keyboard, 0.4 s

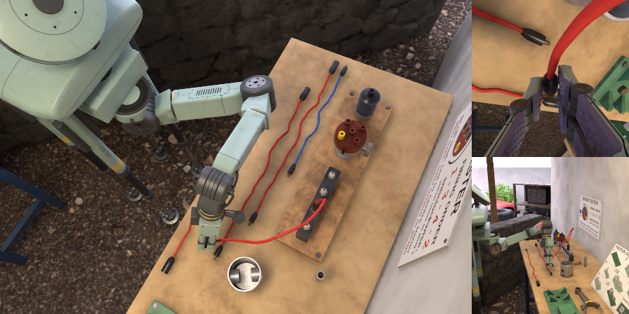R -198 1036 188, -24 91 -34, 4 -34 -94, 15. Camera 1145, -10 92 38, 99 11 0

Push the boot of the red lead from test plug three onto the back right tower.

> d87 r36 w77 k1 e2 l13 x8
